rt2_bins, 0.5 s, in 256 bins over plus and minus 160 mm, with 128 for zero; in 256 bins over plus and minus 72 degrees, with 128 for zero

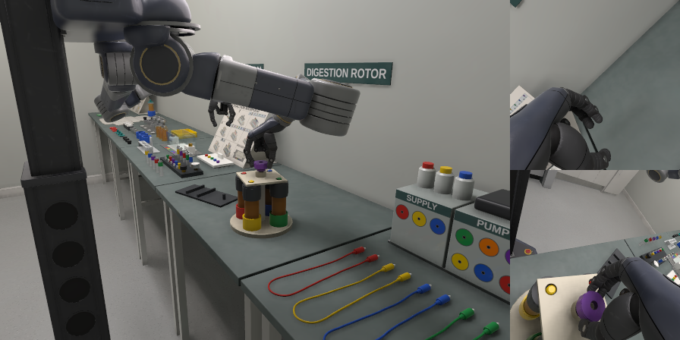R 399 -6 973, 0 0 -100, -59 81 0, 35, tips 15 21 125, 24 71 125, 6 71 125, -10 40 66, -22 39 59. L 454 378 1033, 0 0 -100, -99 16 0, 36, tips 15 -21 124, 24 -72 126, 6 -73 125, -10 -40 66, -21 -39 60. Base. Camera -102 -842 1245, 48 83 -29, 87 -50 -1

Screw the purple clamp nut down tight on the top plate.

0 128 127 126 128 127 54 211 130 146 121 127 118 125 127 118 124 128 128 125 128 128 125 128 127 128 128 128 128 158 128 128 128 128 128 128 128 128 128 128 128 128 128 128 128 128 128 128
